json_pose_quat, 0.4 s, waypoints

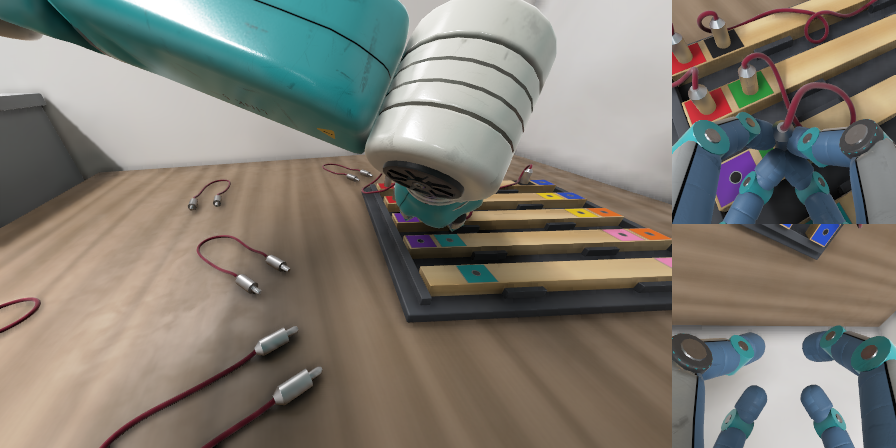R 460 -457 207, 51 -23 -83, 81 -20 55, 35, tips 0 -24 123, 24 0 123, 0 24 123, -24 0 123. L 448 -151 56, 71 -39 -59, 3 -82 57, 2, tips 0 11 120, 14 0 121, 0 -4 116, -5 0 117. Base. Head -3 32. Camera 167 -5 199, 85 -4 -52, -5 -100 0
{"right": {"position": [0.460, -0.457, 0.207], "rotation": [0.255, 0.762, 0.579, 0.140], "gripper": 0.035, "thumb": [0.000, -0.024, 0.123], "index": [0.024, 0.000, 0.123], "middle": [0.000, 0.024, 0.123], "ring": [-0.024, 0.000, 0.123]}, "left": {"position": [0.448, -0.151, 0.056], "rotation": [0.273, 0.881, 0.128, 0.364], "gripper": 0.002, "thumb": [0.000, 0.011, 0.120], "index": [0.014, 0.000, 0.121], "middle": [0.000, -0.004, 0.116], "ring": [-0.005, 0.000, 0.117]}, "base": [0.000, 0.000, 0.000], "head": [-0.052, 0.550]}

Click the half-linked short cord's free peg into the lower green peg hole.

{"right": {"position": [0.459, -0.457, 0.208], "gripper": 0.034, "thumb": [0.000, -0.026, 0.124], "middle": [0.000, 0.025, 0.123]}, "left": {"position": [0.448, -0.151, 0.046], "rotation": [0.275, 0.882, 0.124, 0.363], "gripper": 0.000, "thumb": [0.000, -0.009, 0.105], "index": [-0.018, 0.000, 0.094], "middle": [0.000, 0.018, 0.098], "ring": [0.017, 0.000, 0.097]}, "base": [-0.001, 0.000, 0.001], "head": [-0.058, 0.554]}
